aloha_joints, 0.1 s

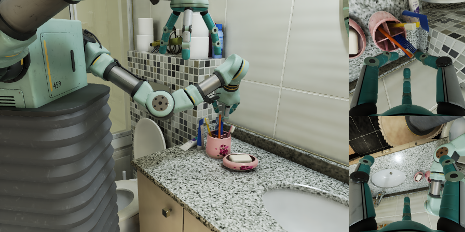R joints 117 14 -84 87 -110 129 121, 452 -21 458, 0 0 -100, 0 100 0, 142, tips 0 -82 147, 71 41 147, -71 41 147. L joints 54 -13 24 75 62 141 62, 577 346 182, -7 51 -86, -88 38 30, 43, tips 0 29 147, 25 -15 146, -26 -15 147. Torso joints 488. Camera 497 -658 506, -12 94 -32, 99 13 1
[0.949, -0.224, 0.412, 1.301, 1.086, 2.461, 1.084, 0.30, 0.000, 0.029, 0.147, 0.025, -0.015, 0.146, -0.026, -0.015, 0.147, 2.049, 0.247, -1.473, 1.518, -1.919, 2.251, 2.110, 1.00, 0.000, -0.082, 0.147, 0.071, 0.041, 0.147, -0.071, 0.041, 0.147, 0.488]

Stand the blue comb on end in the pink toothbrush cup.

[0.999, -0.264, 0.437, 1.320, 0.977, 2.506, 1.005, 0.30, 0.000, 0.029, 0.146, 0.025, -0.015, 0.147, -0.026, -0.015, 0.147, 2.050, 0.247, -1.473, 1.517, -1.919, 2.252, 2.109, 1.00, 0.000, -0.082, 0.147, 0.071, 0.041, 0.147, -0.071, 0.041, 0.147, 0.488]
